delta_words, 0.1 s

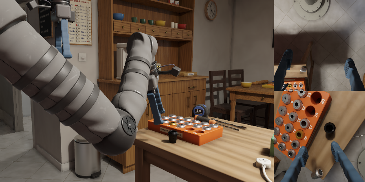R 79 194 805, 26 93 25, -18 30 -94, 56. L -261 -13 824, 0 100 0, -49 0 87, 124. Camera 286, 0 14 99, 100 -1 0

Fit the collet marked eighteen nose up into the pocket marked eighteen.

R left 18 down 1 away 11 tipaway 4 cw 9 tipleft 7 L right 0
